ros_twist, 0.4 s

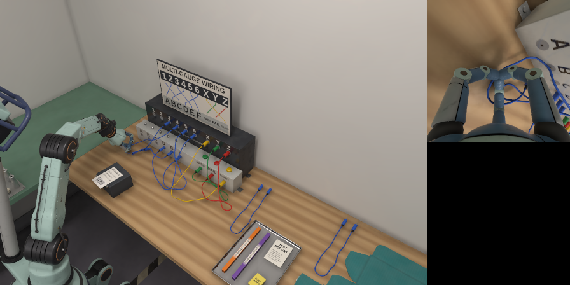R 585 247 19, 50 -6 -87, 32 -91 25, 0, tips 0 -6 134, 6 3 135, -6 4 134. Base. Camera -168 -976 1186, 58 50 -65, 64 -77 -3

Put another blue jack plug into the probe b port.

twist: {linear: {x: -0.061, y: -0.011, z: 0.098}, angular: {x: 0.01, y: 0.03, z: -0.27}}
gripper: {position: 0.000}
thumb: {thumb_x: 0.000, thumb_y: -0.013, thumb_z: 0.009}
index: {index_x: 0.012, index_y: 0.008, index_z: 0.012}
middle: {middle_x: -0.012, middle_y: 0.008, middle_z: 0.012}
cmd_vel: {linear: {x: 0.000, y: 0.000}, angular: {z: 0.000}}
